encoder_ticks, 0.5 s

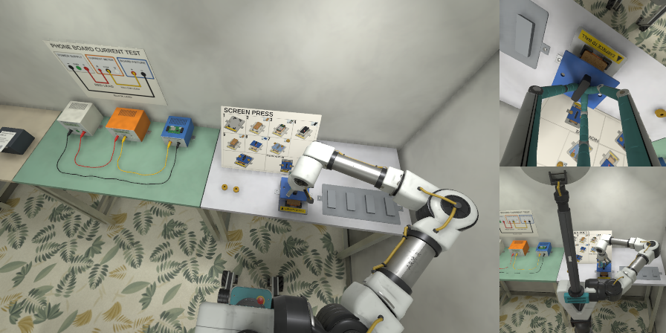R joints 106 46 -106 112 -100 75 159, 526 -147 76, 28 -3 -96, 4 100 -2, 9, tips 0 -16 199, 4 7 197, -5 7 197. Torso joints 337. Base. Camera 84 -1 996, 50 5 -87, 10 -100 0
3252,2577,837,3321,908,2906,3862,9,0,-16,199,4,7,197,-5,7,197,337,0,0,2048

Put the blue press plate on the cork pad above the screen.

3246,2567,832,3314,902,2912,3868,8,0,5,191,-11,-7,188,11,-7,188,337,0,0,2048
